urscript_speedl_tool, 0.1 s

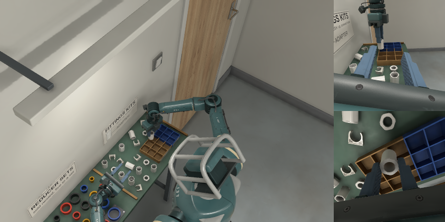R 45 1664 1151, 0 100 0, 74 0 68, 30. L -84 1589 875, 56 0 83, 80 27 -54, 44. Base. Camera 1764, 6 78 62, 100 -8 0

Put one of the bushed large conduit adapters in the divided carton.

speedl(in_tool([0.001, 0.027, 0.011, 0.00, 0.00, 0.00]), a=5) # right
rq_move(197) # right
speedl(in_tool([0.000, 0.000, 0.000, 0.00, 0.00, 0.00]), a=5) # left
rq_move(152) # left
set_base([0.000, 0.000, 0.00])
